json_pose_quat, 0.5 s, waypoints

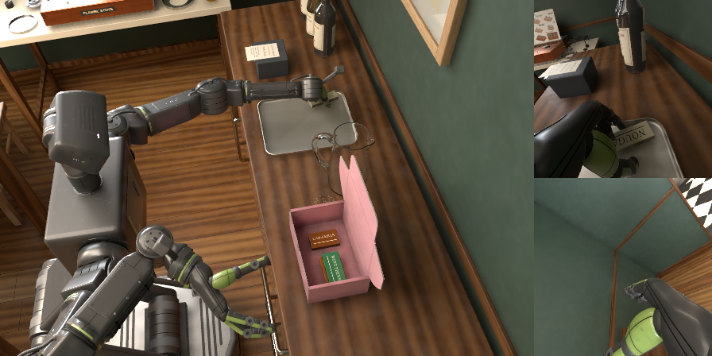R 388 -367 396, 100 -3 -9, -5 -94 -33, 96, tips 15 -12 123, 21 106 124, 4 106 125, -13 107 122, -28 104 102. L 678 472 23, 42 11 -90, 25 -97 0, 30, tips 15 -16 124, 15 -78 126, 6 -43 75, -10 -40 66, -21 -40 59. Base. Camera 384 -753 1243, 4 60 -80, 99 -14 -6
{"right": {"position": [0.388, -0.367, 0.396], "rotation": [0.106, -0.726, 0.134, -0.666], "gripper": 0.096, "thumb": [0.015, -0.012, 0.123], "index": [0.021, 0.106, 0.124], "middle": [0.004, 0.106, 0.125], "ring": [-0.013, 0.107, 0.122], "little": [-0.028, 0.104, 0.102]}, "left": {"position": [0.678, 0.472, 0.023], "rotation": [0.026, -0.967, -0.126, -0.220], "gripper": 0.030, "thumb": [0.015, -0.016, 0.124], "index": [0.015, -0.078, 0.126], "middle": [0.006, -0.043, 0.075], "ring": [-0.010, -0.040, 0.066], "little": [-0.021, -0.040, 0.059]}, "base": [0.000, 0.000, 0.000]}

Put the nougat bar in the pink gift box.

{"right": {"position": [0.388, -0.366, 0.395]}, "left": {"position": [0.679, 0.469, 0.019], "rotation": [0.025, -0.967, -0.121, -0.221], "gripper": 0.025, "thumb": [0.015, -0.022, 0.124], "index": [0.015, -0.071, 0.126], "little": [-0.021, -0.040, 0.060]}}
